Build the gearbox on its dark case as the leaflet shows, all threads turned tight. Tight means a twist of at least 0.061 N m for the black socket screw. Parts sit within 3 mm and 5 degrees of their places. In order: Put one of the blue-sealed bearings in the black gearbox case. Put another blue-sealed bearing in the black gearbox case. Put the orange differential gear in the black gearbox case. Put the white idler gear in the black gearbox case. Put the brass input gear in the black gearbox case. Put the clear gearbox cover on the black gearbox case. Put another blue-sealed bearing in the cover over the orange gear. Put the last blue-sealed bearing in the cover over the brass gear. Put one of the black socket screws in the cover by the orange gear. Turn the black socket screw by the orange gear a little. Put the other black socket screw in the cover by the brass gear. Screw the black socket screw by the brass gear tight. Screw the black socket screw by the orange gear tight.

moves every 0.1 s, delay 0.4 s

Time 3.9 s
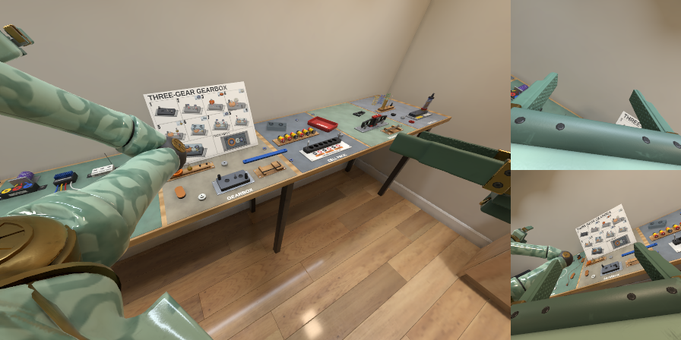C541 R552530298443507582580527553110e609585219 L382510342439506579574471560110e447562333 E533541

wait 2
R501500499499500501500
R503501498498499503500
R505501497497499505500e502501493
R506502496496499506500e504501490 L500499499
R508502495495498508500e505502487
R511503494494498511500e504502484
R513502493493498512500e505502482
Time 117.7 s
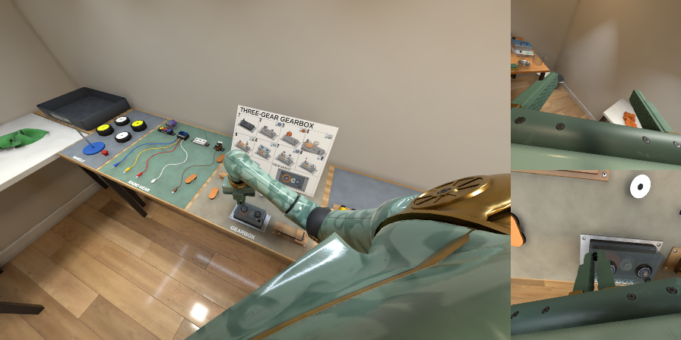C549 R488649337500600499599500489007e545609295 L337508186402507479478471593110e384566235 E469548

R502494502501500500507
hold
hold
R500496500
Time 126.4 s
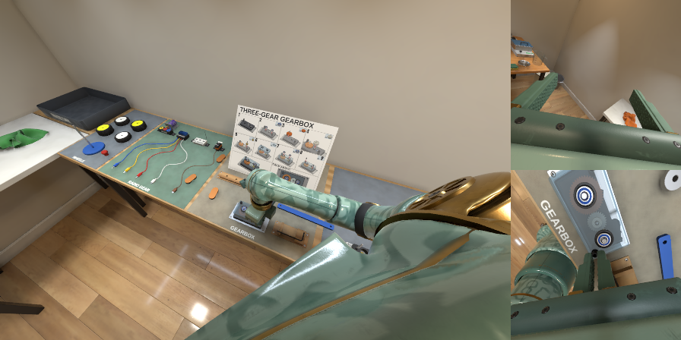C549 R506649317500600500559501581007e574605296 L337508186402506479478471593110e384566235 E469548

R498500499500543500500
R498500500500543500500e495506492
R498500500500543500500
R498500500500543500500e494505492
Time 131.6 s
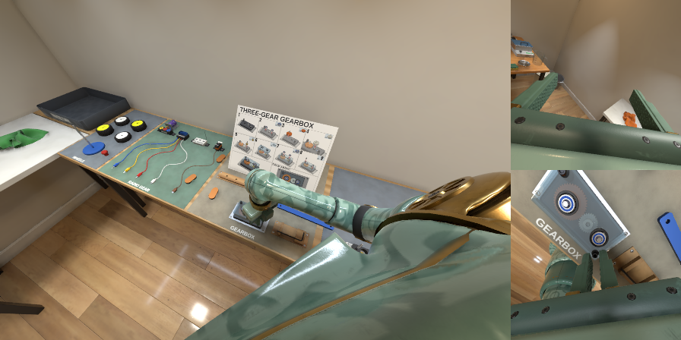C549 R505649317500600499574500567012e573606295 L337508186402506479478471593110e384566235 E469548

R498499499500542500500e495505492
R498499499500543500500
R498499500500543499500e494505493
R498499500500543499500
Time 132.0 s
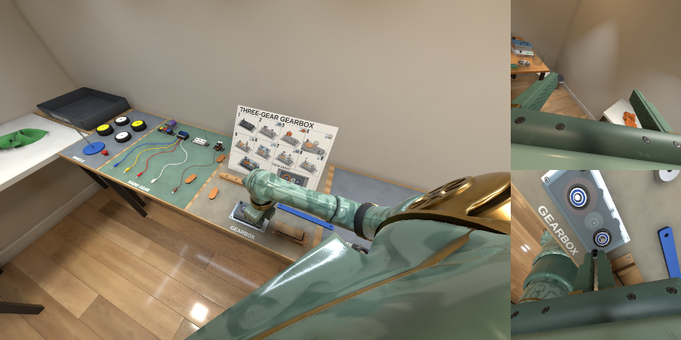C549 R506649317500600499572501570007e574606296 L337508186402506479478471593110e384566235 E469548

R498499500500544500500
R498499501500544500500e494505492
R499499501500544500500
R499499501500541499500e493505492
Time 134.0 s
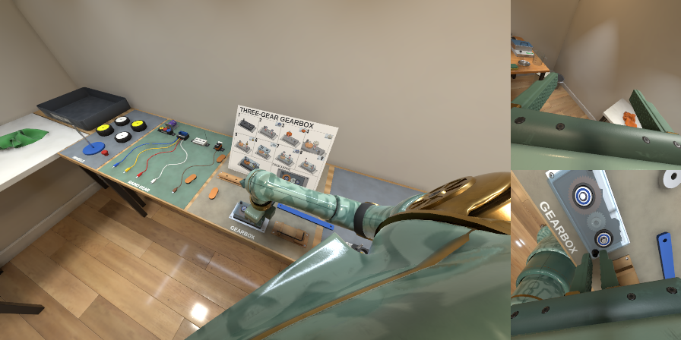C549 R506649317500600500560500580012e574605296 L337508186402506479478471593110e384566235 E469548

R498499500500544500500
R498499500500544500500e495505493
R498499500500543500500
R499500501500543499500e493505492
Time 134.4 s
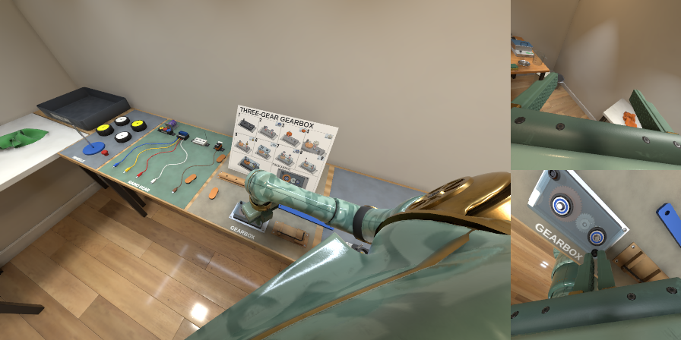C549 R505649317500600500590500544007e573607295 L337508186402506479478471593110e384566235 E469548

R499499501500543499500
R499499501500541499500
R500499501500526500500e496503495
R501499501500510500500
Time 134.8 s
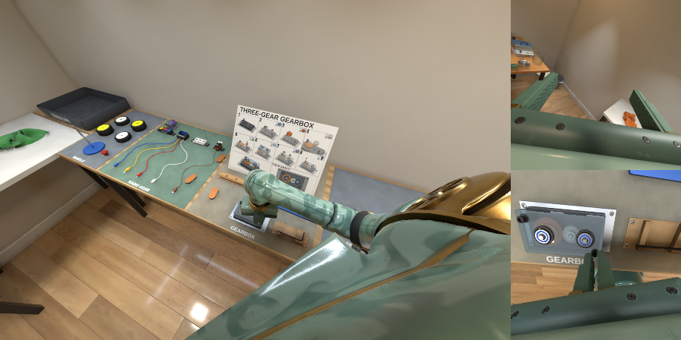C549 R504649317500600500598500481007e571609292 L337508186402506479478471593110e384566235 E469548

R501499500
hold
hold
R501499500500500500500
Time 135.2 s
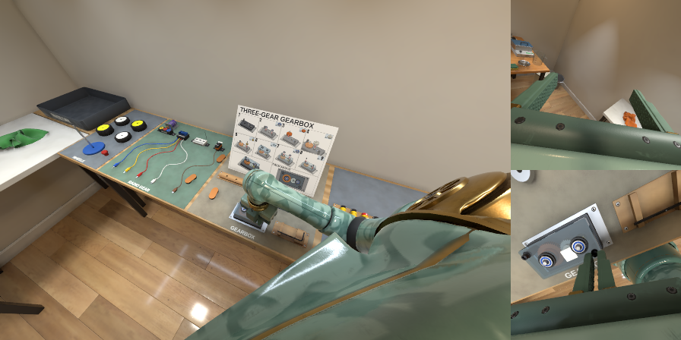C549 R504649317500600499579500439007e568610289 L337508186402507479478471593110e384566235 E469548

R501499500500497500510
R502499500500479500505
R503499500500458500500e506495508
R502500500500447501500
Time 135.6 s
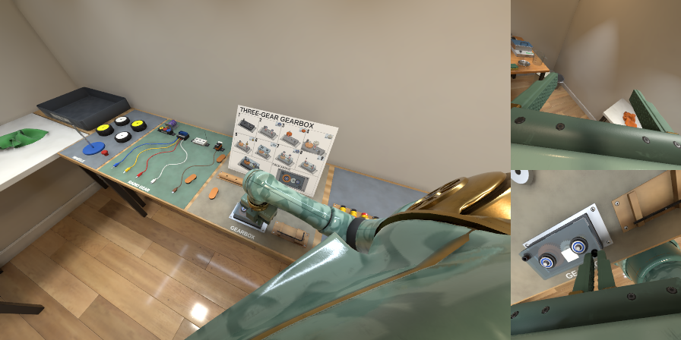C549 R504649317500600499579500438007e568611288 L337508186402506479478471593110e384566235 E469548

R502500500501446501500
R502500500501445501500e507495508
R503500500500445501500
R502499500500446501500e505495507
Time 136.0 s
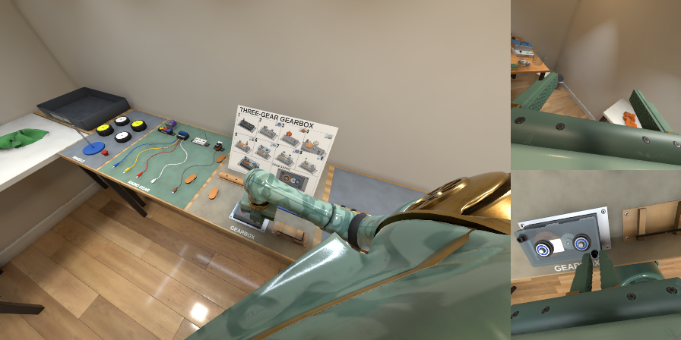C549 R504649317500600499596500474012e569610290 L337508186402506479478471593110e384566235 E469548

R502499500501449500500
R502500500500467500500
R501500500500489500488
R500500499500515500500e499503496
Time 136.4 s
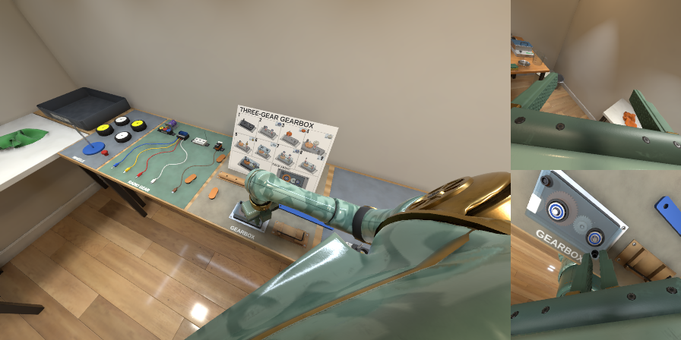C549 R505649317500600499586500551012e573607294 L337508186402506479478471593110e384566235 E469548

R499499498500534500500
R499499499500542500500e496505493
R498499499500543500500
R498499499500544500500e494505492
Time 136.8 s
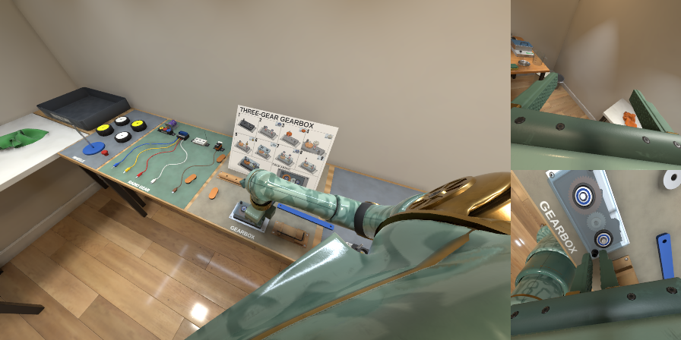C549 R506649317500600500562500578007e574605297 L337508186402506479478471593110e384566235 E469548

R498499500499544500500
R498499500499543500500e494505493
R499500500500543499500
R499500501500544499500e493505492
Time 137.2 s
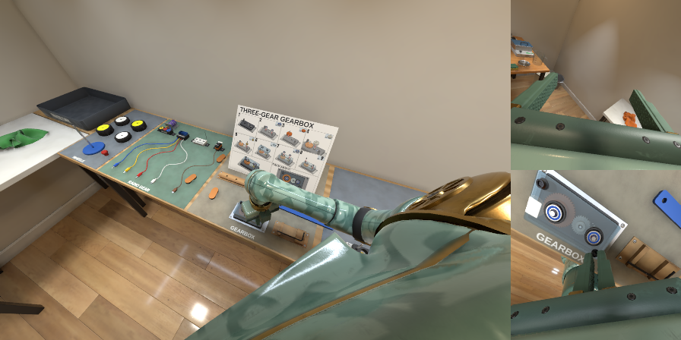C549 R505649317500600500596500529007e572607294 L337508186402506479478471593110e384566235 E469548

R499499501500541499500
R500499501500527500500
R500499500500508500510
R502499500500481500506e502498503
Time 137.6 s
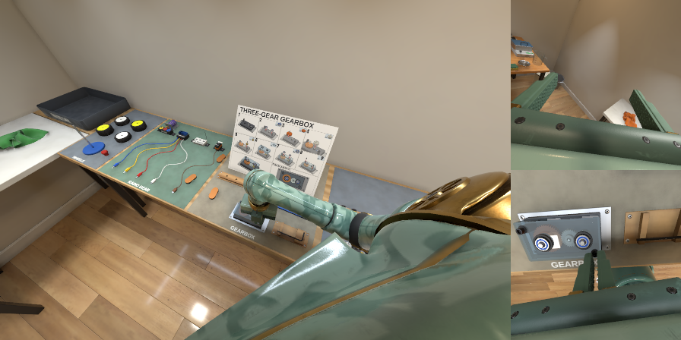C549 R504649317500600500594500466007e570609291 L337508186402507479478471593110e384566235 E469548

R503500500500458500500
R502500500500447501500e507494509
R502500500501445501500
R502500500501446501500e506495508
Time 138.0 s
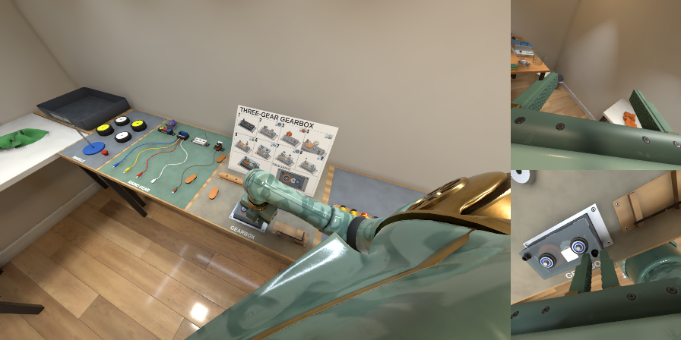C549 R504649317500600499581500442016e568610289 L337508186402506479478471593110e384566235 E469548

R503500500500445500500
R502499500500445501500e505495508
R502499500500449501500
R502500499500467501500
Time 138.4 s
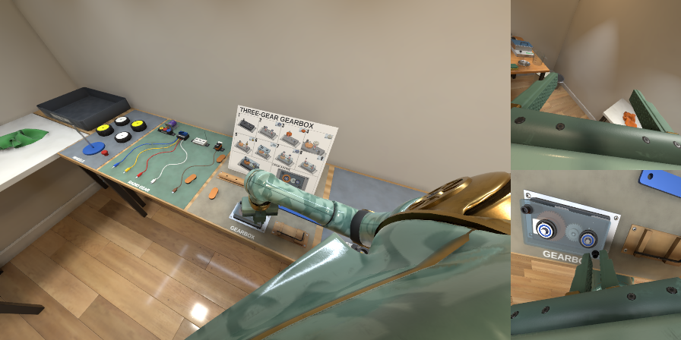C549 R505649317500600500599500514013e571608293 L337508186402506479478471593110e384566235 E469548

R501500500500489500487
R500500499500515500500e498502496
R499499499500534500500
R498499499500542500500e496505493
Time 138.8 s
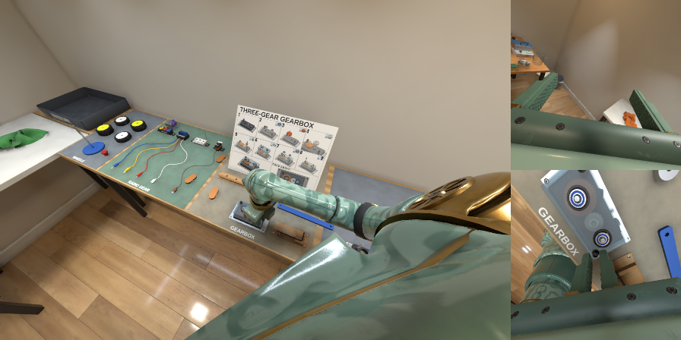C549 R506648317500600499563500578013e573606296 L337508186402506479478471593110e384566235 E469548

R498499499500544499500
R498499500500544499500e494505493
R498499500500544500500
R498499501500543500500e494505492
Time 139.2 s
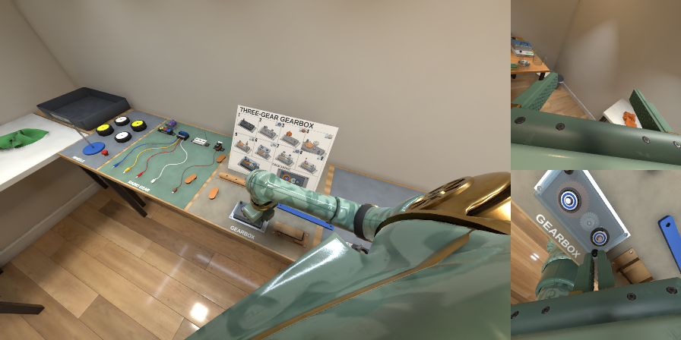C549 R506649317500600499582501558007e574606295 L337508186402506479478471593110e384566235 E469548

R498499501500544499500
R499499501500544499500e493505492
R499499501500540500500
R500499501500527500500
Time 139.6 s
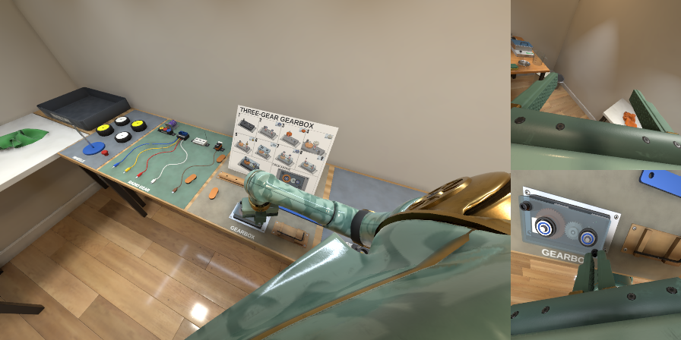C549 R505649317500600499600500497007e571608293 L337508186402506479478471593110e384566235 E469548

R501499501500508500510
R502499501501480500505e502499503
R502500500501457500500
R502500499500447500500e507494510
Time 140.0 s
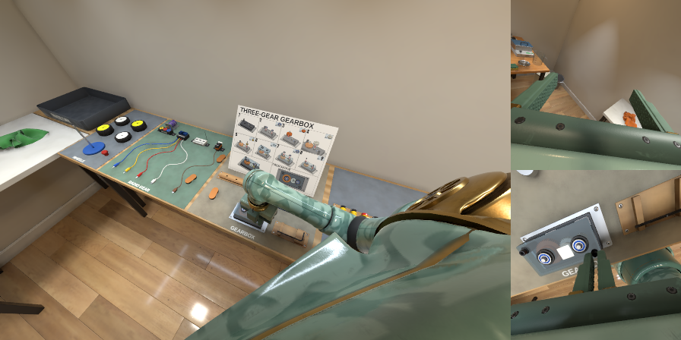C549 R504649317500600499581500441007e569610289 L337508186402507479478471593110e384566235 E469548

R502500500500446500500
R502500500500446501500e507494508
R503500500500445501500
R503499500500445501500e506495507
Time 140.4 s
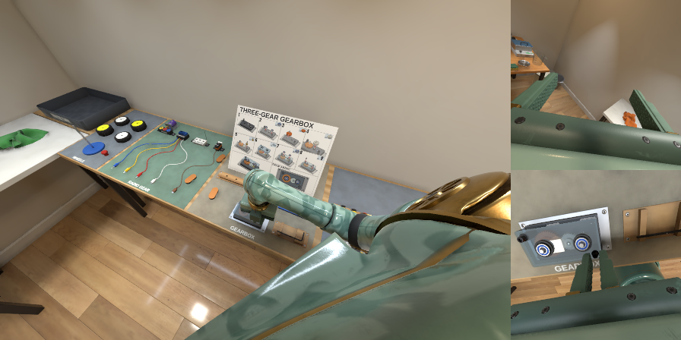C549 R504649317500600500597500474012e570609291 L337508186402506479478471593110e384566235 E469548

R502499500500449501500
R501500500500467501500
R501500500500489500488
R500500499500514500500e499502496
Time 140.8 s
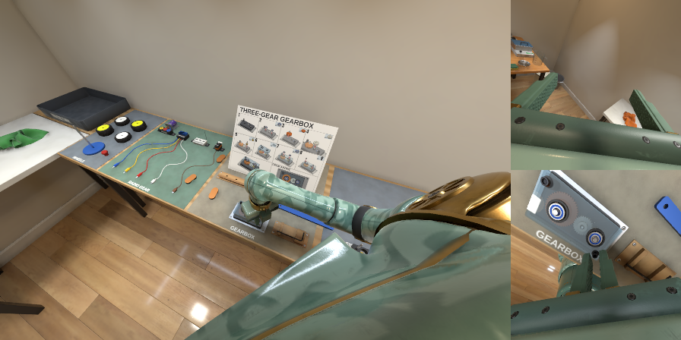C549 R505649317500600500586500551012e572607295 L337508186402506479478471593110e384566235 E469548

R499499498500534500500
R499499498500543500500e496505493
R499499499500544499500
R498499499500543499500e494506493
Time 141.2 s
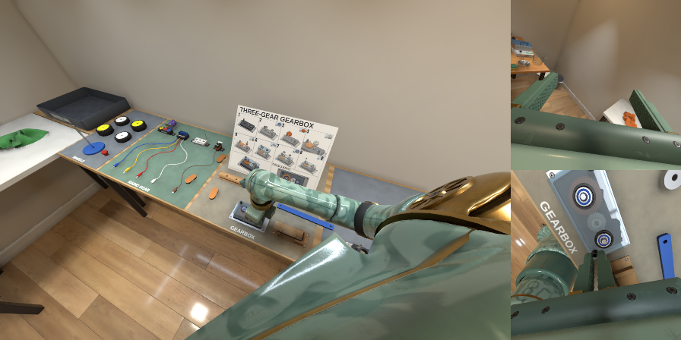C549 R506649317500600499562500578007e574605297 L337508186402506479478471593110e384566235 E469548

R498499499500543500500
R498499500500544500500e494505492
R498499500499544500500
R499499500499544499500e493505492
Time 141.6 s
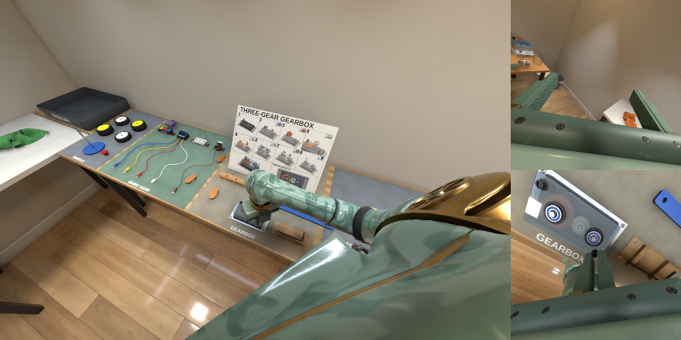C549 R505649317500600500596500529007e573607294 L337508186402507479478471593110e384566235 E469548

R499499501500541499500
R500499500500525500500
R500499500500509500500
hold
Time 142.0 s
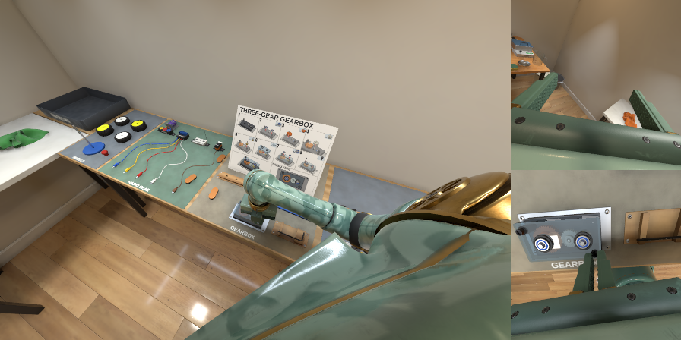C549 R504649317500600499594500465007e570609291 L337508186402506479478471593110e384566235 E469548

hold
hold
hold
hold
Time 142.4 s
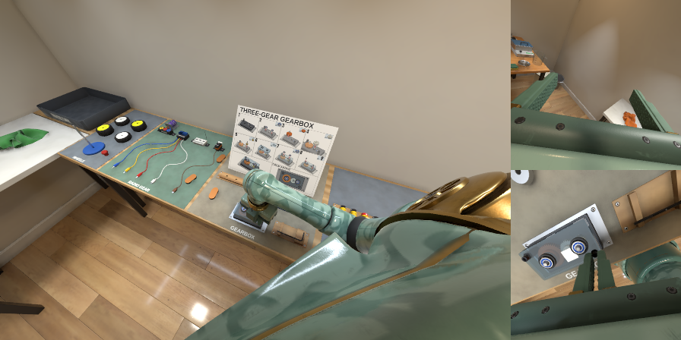C549 R504649317500600499579500438007e568610289 L337508186402506479478471593110e384566235 E469548

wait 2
R501498500500501500500
R501498500500498500510
R501498500501479500505
R502499500501458501500e505496507
R503500500500448501500
R503500500500446500500e506495508
R502499500501445500500
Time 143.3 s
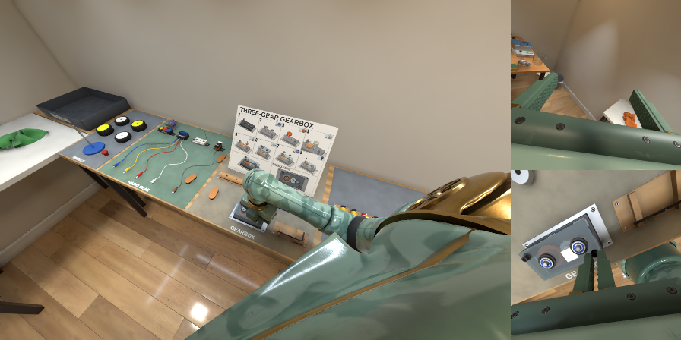C549 R504649317500600499579499439008e569610289 L337508186402507479478471593110e384566235 E469548

R502500500500445501500e506495507
R502500500500446501500
R503500500500449501500
R502499500500467501500e503497503
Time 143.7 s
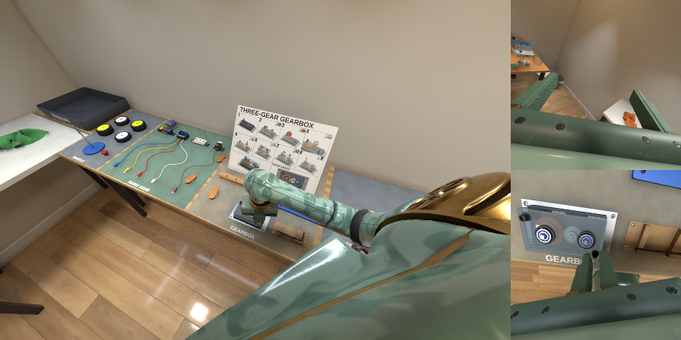C549 R505648317500600499600500503012e571608293 L337508186402506479478471593110e384566235 E469548

R501499500500489500488
R499500499500514500500
R499500498500534500500
R499500499500543500500e496505493
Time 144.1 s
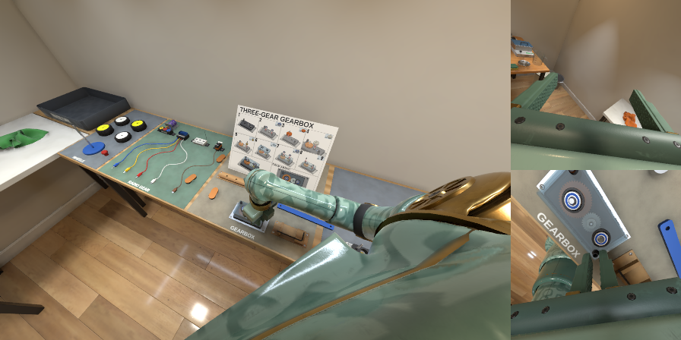C549 R506649317500600500568500573012e574605296 L337508186402506479478471593110e384566235 E469548

R498500499500544499500
R498500499500543499500e494505492
R498500500500543500500
R498500500499544500500e495505492
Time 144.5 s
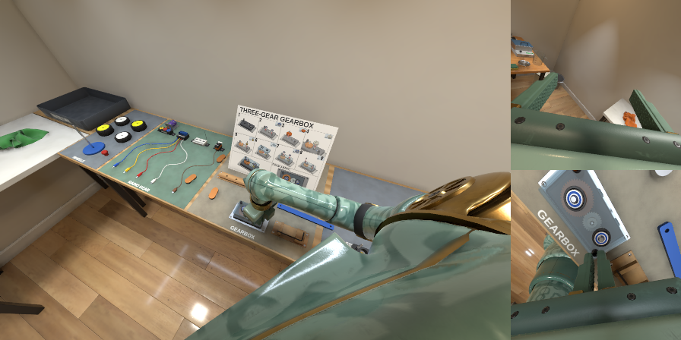C549 R506648317500600500577500564007e574606296 L337508186402506479478471593110e384566235 E469548

R499500500499544500500
R499500501500544500500e494506492
R499500501500541499500
R500500501500527499500
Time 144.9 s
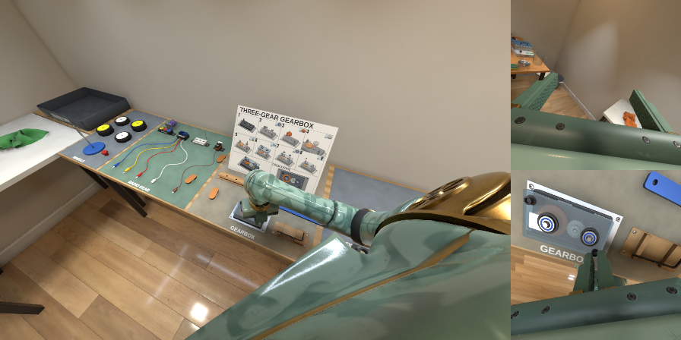C549 R505649317500600500600500506007e571608293 L337508186402506479478471593110e384566235 E469548

R500500500500507500510
R501500500500481500506e502498501
R502500500500458500500
R502500500501447501500e507494509
